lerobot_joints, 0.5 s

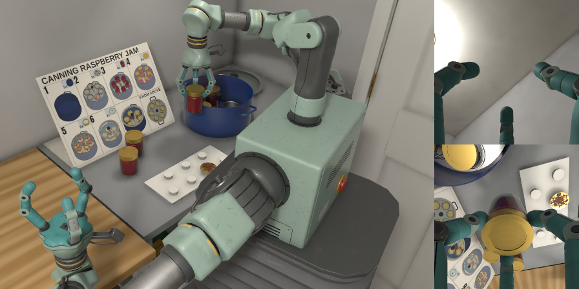R joints 100 54 -89 100 -122 120 61, 489 -309 214, -1 3 -100, -56 83 3, 52, tips 0 -32 146, 29 17 146, -31 18 146. L joints 39 77 -75 122 -1 149 -27, 301 391 394, 0 0 100, 11 -99 0, 72, tips 0 43 147, 38 -22 147, -39 -22 147. Torso joints 381. Base. Camera -213 763 926, 40 -71 -58, -85 -53 6
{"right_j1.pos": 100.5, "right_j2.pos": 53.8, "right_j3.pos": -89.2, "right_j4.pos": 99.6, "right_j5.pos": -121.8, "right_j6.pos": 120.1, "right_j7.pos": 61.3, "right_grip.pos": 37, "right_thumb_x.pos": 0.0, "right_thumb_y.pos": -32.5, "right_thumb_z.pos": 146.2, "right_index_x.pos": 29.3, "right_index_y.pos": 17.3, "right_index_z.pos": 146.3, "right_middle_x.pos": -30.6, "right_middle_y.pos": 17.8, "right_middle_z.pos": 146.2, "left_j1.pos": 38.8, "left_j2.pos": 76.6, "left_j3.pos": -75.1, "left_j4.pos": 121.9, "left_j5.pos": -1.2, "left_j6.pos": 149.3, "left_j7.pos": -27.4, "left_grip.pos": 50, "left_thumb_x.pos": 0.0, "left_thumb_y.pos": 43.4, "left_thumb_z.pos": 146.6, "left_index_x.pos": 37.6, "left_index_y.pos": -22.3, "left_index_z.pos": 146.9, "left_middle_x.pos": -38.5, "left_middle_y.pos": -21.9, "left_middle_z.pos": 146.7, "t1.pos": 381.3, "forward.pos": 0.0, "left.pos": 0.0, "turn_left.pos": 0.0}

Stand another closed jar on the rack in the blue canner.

{"right_j1.pos": 107.2, "right_j2.pos": 67.6, "right_j3.pos": -97.2, "right_j4.pos": 94.6, "right_j5.pos": -122.6, "right_j6.pos": 122.2, "right_j7.pos": 28.1, "right_grip.pos": 26, "right_thumb_x.pos": 0.0, "right_thumb_y.pos": -15.8, "right_thumb_z.pos": 140.5, "right_index_x.pos": 7.8, "right_index_y.pos": 4.4, "right_index_z.pos": 137.0, "right_middle_x.pos": -8.9, "right_middle_y.pos": 5.0, "right_middle_z.pos": 137.6, "left_j1.pos": 38.8, "left_j2.pos": 76.5, "left_j3.pos": -75.1, "left_j4.pos": 121.7, "left_j5.pos": -1.2, "left_j6.pos": 149.4, "left_j7.pos": -27.4, "left_grip.pos": 51, "left_thumb_x.pos": 0.0, "left_thumb_y.pos": 42.9, "left_thumb_z.pos": 146.6, "left_index_x.pos": 37.6, "left_index_y.pos": -22.2, "left_index_z.pos": 147.0, "left_middle_x.pos": -37.9, "left_middle_y.pos": -22.3, "left_middle_z.pos": 146.6, "t1.pos": 381.4, "forward.pos": 0.1, "left.pos": 0.1, "turn_left.pos": 0.0}
